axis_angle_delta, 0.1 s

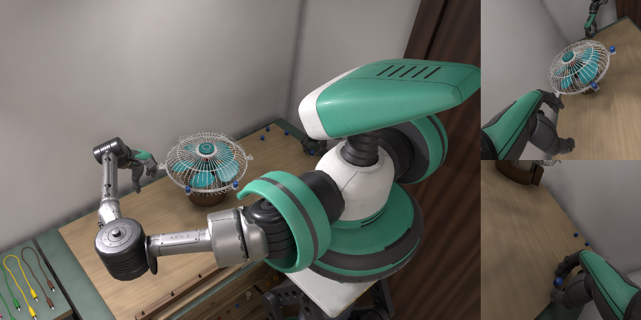R 461 -461 31, 0 1 -100, 87 49 1, 27, tips 15 26 124, 24 68 126, 6 68 125, -10 40 66, -22 39 59. L 527 236 235, 0 0 -100, -51 86 0, 60, tips 15 -9 125, 24 -84 126, 7 -84 125, -10 -40 66, -21 -40 59. Base. Camera -349 637 1159, 56 -49 -67, -64 -77 4

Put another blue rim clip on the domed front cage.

right position: -0.1 0.0 0.2; gripper: 1.7; thumb: 0.0 0.5 0.0; index: -0.1 -0.5 0.0; middle: 0.0 -0.4 0.0; ring: 0.0 0.0 0.0; little: 0.0 0.0 0.0
left gripper: 6.0; thumb: 0.0 0.0 0.0; index: 0.0 0.0 0.0; middle: 0.0 0.0 0.0; little: 0.0 0.0 0.0
base: 0.0 0.0 0.0
